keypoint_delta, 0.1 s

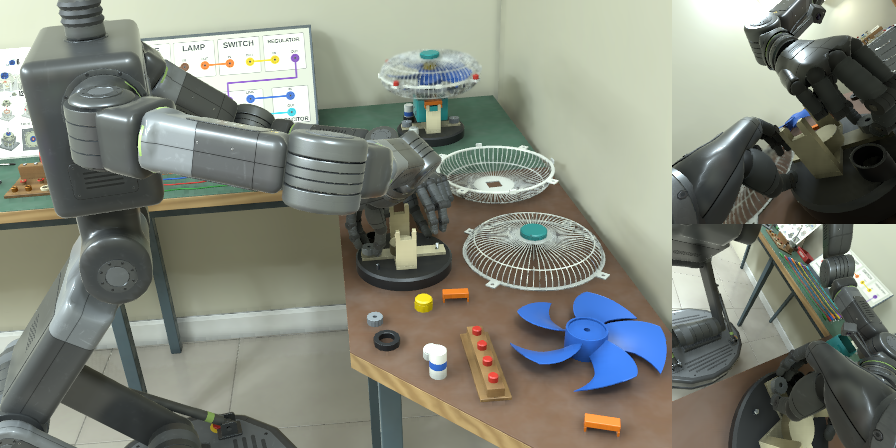R 13 639 1113, -1 100 1, -60 -1 80, 27, tips 14 25 124, 23 67 125, 6 67 125, -10 42 58, -22 41 52. L 132 637 1155, 27 78 -56, -34 62 70, 30, tips 15 -24 124, 24 -69 125, 6 -69 126, -10 -40 66, -21 -39 60. Camera 688, -3 47 88, 100 7 0

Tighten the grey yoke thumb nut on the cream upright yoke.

R501501499506500501492500501t500500500i500500500m500501500r500499506l501500504 L500508501495509511505491490t497514501i500500500m500500500r500500499l500500500
